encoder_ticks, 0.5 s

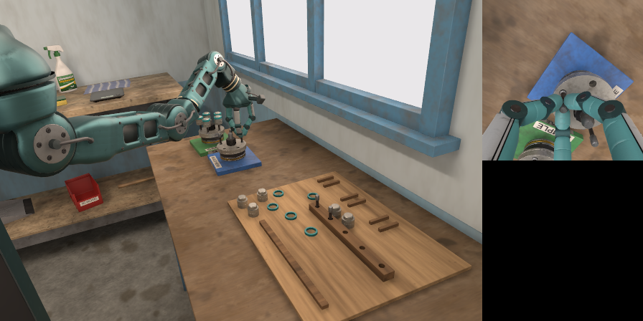R joints -49 69 49 -25 -86 -144, 533 444 102, 0 0 -100, -99 -12 0, 4, tips 0 -9 152, 10 6 152, -9 5 152. Torso joints 473. Base. Camera 286 -580 498, 20 88 -43, 96 -27 -10
1495,2838,2600,1762,1067,410,4,0,-9,152,10,6,152,-9,5,152,473,0,0,2048

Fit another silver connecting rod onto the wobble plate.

1494,2844,2591,1758,1067,411,11,0,-13,152,13,7,151,-13,7,151,473,0,0,2048
